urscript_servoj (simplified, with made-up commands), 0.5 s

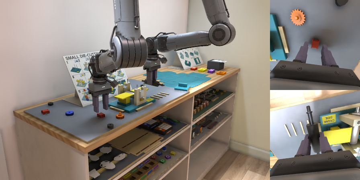R joints -30 2 -4 114 7 -85 -2, 252 -237 952, -1 0 -100, 1 100 0, 29. L joints -15 8 -27 96 2 -79 17, 287 115 895, 0 0 -100, 15 99 0, 40. Torso joints 773. Base. Camera -496 834 1307, 60 -74 -30, -78 -63 0
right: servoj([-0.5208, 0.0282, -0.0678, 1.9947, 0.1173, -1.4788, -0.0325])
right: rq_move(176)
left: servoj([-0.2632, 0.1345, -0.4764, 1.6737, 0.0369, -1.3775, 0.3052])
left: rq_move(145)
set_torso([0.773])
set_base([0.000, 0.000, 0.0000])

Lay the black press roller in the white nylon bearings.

right: servoj([-0.3431, 0.2085, -0.4739, 2.0653, 0.1967, -1.6752, 0.3206])
right: rq_move(255)
